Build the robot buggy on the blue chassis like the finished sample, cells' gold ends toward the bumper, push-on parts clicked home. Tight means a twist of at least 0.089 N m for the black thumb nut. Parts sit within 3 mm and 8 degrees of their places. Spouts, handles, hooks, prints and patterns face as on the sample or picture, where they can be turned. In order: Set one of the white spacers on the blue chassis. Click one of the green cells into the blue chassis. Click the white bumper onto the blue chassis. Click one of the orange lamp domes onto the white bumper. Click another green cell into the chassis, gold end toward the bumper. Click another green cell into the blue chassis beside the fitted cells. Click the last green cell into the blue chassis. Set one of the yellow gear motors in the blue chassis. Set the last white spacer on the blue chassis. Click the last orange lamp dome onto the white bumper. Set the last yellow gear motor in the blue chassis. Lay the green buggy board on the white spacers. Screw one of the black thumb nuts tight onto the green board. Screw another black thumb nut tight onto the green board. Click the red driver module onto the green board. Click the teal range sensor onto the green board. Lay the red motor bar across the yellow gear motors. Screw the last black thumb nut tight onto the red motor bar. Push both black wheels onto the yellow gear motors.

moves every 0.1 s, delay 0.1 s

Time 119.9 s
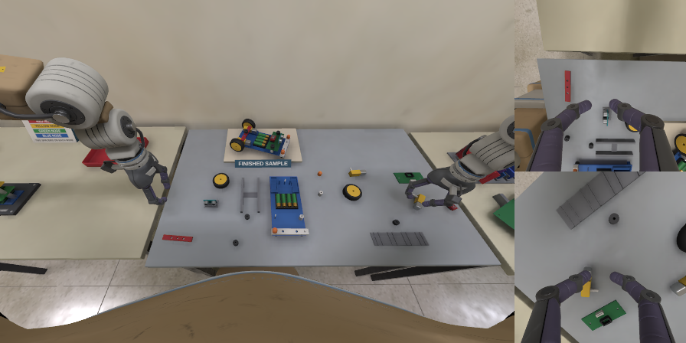C555 R636626314499600500421500561028t500478646i500522646e637533266 L434607309500600500491500600026t500522646i500479647e391514288 E500554

R511509499
R504506499
R500501499
hold
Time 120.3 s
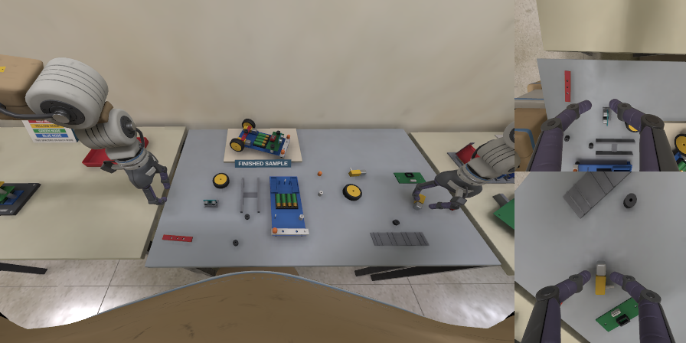C555 R643630314500600499424500564028t500478646i500522646e636535267 L434607309500600500491500600026t500522646i500479647e391514288 E500554

hold
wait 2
R498498499
R497498499
hold
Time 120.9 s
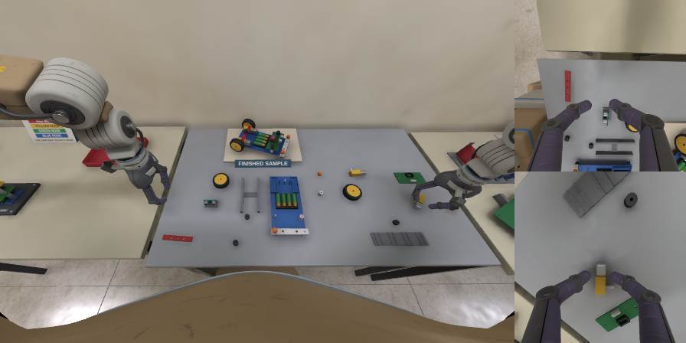C555 R642630314500600500423500564028t500478646i500522646e636535267 L434607309500600500491500600026t500522646i500479647e391514288 E500554

hold
R499504499501500500500e500507500
R499510499
R500512499
